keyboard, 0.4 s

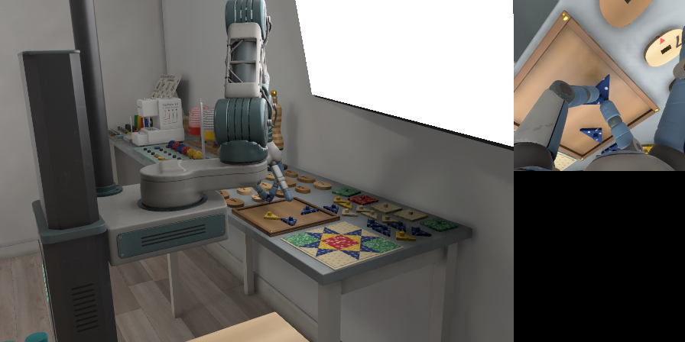R 21 403 1342, 6 100 4, 87 -7 49, 10, tips 0 -14 158, 121 0 140, 0 15 158, -122 0 140. Base. Camera 465, -1 24 97, 100 3 0

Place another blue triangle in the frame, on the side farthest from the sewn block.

> a7 f4 s4 x4
